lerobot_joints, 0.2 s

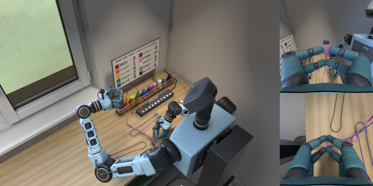R joints 16 28 -45 133 49 -86 71, 311 18 78, 5 57 -82, 100 -7 0, 0, tips 18 -5 132, 19 7 132, -19 6 131, -19 -7 131. L joints 47 42 -5 99 138 -86 49, 416 165 463, -16 -99 0, -99 16 0, 10, tips 19 13 108, 19 -14 109, -19 -7 109, -19 6 109. Torso joints 677. Base. Camera -286 624 1294, 56 -44 -70, -64 -77 -2
{"right_j1.pos": 16.5, "right_j2.pos": 28.3, "right_j3.pos": -45.4, "right_j4.pos": 133.3, "right_j5.pos": 48.9, "right_j6.pos": -86.3, "right_j7.pos": 70.6, "right_grip.pos": 0, "right_thumb_x.pos": 18.3, "right_thumb_y.pos": -5.5, "right_thumb_z.pos": 131.5, "right_index_x.pos": 18.6, "right_index_y.pos": 6.6, "right_index_z.pos": 132.1, "right_middle_x.pos": -18.6, "right_middle_y.pos": 5.9, "right_middle_z.pos": 130.6, "right_ring_x.pos": -18.6, "right_ring_y.pos": -7.0, "right_ring_z.pos": 130.7, "left_j1.pos": 46.8, "left_j2.pos": 41.9, "left_j3.pos": -5.5, "left_j4.pos": 99.3, "left_j5.pos": 138.5, "left_j6.pos": -85.8, "left_j7.pos": 49.3, "left_grip.pos": 9, "left_thumb_x.pos": 18.6, "left_thumb_y.pos": 12.7, "left_thumb_z.pos": 108.3, "left_index_x.pos": 18.6, "left_index_y.pos": -13.6, "left_index_z.pos": 108.6, "left_middle_x.pos": -18.6, "left_middle_y.pos": -6.7, "left_middle_z.pos": 108.9, "left_ring_x.pos": -18.6, "left_ring_y.pos": 6.3, "left_ring_z.pos": 108.9, "t1.pos": 677.1, "forward.pos": 0.0, "left.pos": 0.0, "turn_left.pos": 0.0}

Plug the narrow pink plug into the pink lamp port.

{"right_j1.pos": 16.4, "right_j2.pos": 28.4, "right_j3.pos": -45.4, "right_j4.pos": 133.4, "right_j5.pos": 48.9, "right_j6.pos": -86.2, "right_j7.pos": 70.5, "right_grip.pos": 0, "right_thumb_x.pos": 18.3, "right_thumb_y.pos": -2.5, "right_thumb_z.pos": 129.5, "right_index_x.pos": 18.6, "right_index_y.pos": -0.3, "right_index_z.pos": 128.2, "right_middle_x.pos": -18.6, "right_middle_y.pos": 2.1, "right_middle_z.pos": 128.9, "right_ring_x.pos": -18.6, "right_ring_y.pos": -3.4, "right_ring_z.pos": 129.2, "left_j1.pos": 46.8, "left_j2.pos": 41.9, "left_j3.pos": -5.5, "left_j4.pos": 99.3, "left_j5.pos": 138.5, "left_j6.pos": -85.8, "left_j7.pos": 49.3, "left_grip.pos": 0, "left_thumb_x.pos": 18.6, "left_thumb_y.pos": 10.9, "left_thumb_z.pos": 107.9, "left_index_x.pos": 18.6, "left_index_y.pos": -10.3, "left_index_z.pos": 106.9, "left_middle_x.pos": -18.6, "left_middle_y.pos": -2.9, "left_middle_z.pos": 106.4, "left_ring_x.pos": -18.6, "left_ring_y.pos": 2.4, "left_ring_z.pos": 106.4, "t1.pos": 677.1, "forward.pos": 0.0, "left.pos": 0.1, "turn_left.pos": 0.0}
